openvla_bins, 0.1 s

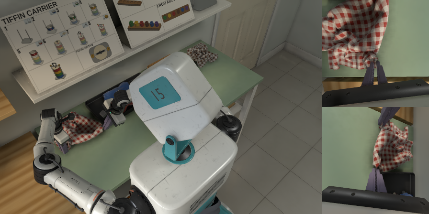R -278 100 1426, -41 54 74, -54 -79 27, 2. L -469 208 1362, -3 66 75, 74 52 -42, 10. Base. Camera 1942, 0 -67 -74

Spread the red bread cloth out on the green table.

128 128 128 128 128 128 0 128 128 128 128 128 128 21 128 128 128
